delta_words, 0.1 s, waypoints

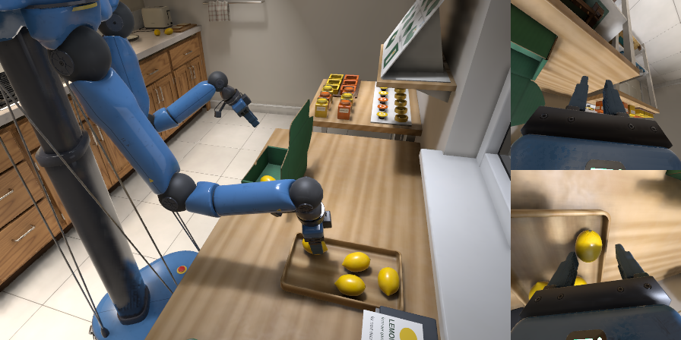R 129 668 643, 19 93 31, 7 -33 94, 69. L -40 586 1225, 56 82 11, -19 0 98, 30. Base. Camera 728, -3 56 83, 100 6 0

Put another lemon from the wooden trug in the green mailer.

R left 1 down 22 tipaway 0 close 6 L near 1 B500500500
